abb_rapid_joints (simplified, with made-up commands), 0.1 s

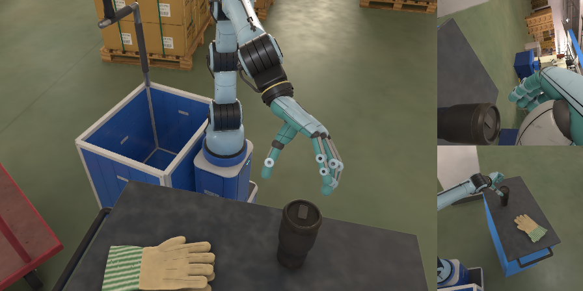R joints 58 -11 22 79 28 39 -85, 646 -529 226, 8 -64 -77, 100 3 9, 104, tips 18 -5 148, 25 116 149, 5 117 149, -15 117 145, -33 117 126. Camera 703 -1016 745, -32 66 -68, 90 43 0
MoveAbsJ [57.6,-11.2,22.4,78.8,28.1,39.5,-84.9], v10, fine, tool0;
g_MoveTo 103.6;
Set_thumb [17.9,-4.8,148.1];
Set_index [24.9,116.2,149.3];
Set_middle [4.8,116.9,149.1];
Set_ring [-14.8,117.2,144.7];
Set_little [-33.4,117.1,125.5];

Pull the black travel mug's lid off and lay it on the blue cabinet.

MoveAbsJ [58.0,-6.3,21.7,75.2,29.4,43.2,-83.3], v200, fine, tool0;
g_MoveTo 91.7;
Set_thumb [17.9,8.2,150.1];
Set_index [24.9,110.2,150.3];
Set_middle [4.8,112.9,149.1];
Set_ring [-14.8,113.0,144.7];
Set_little [-33.4,113.9,127.1];
